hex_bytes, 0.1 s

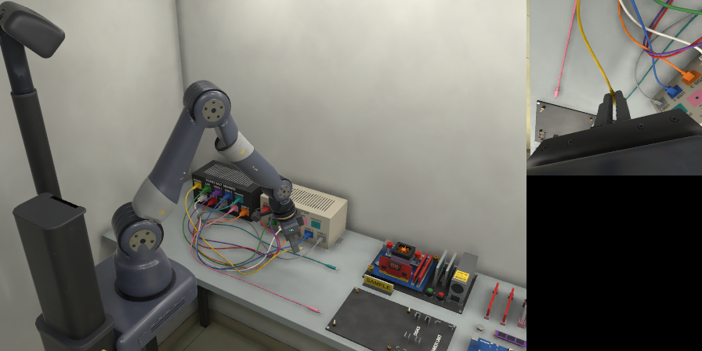R 88 920 1230, 25 97 4, -21 1 98, 9. Base. Camera 1825, 0 48 88, 100 1 0

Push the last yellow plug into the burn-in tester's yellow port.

7E58C88057C181E723FFF800800800
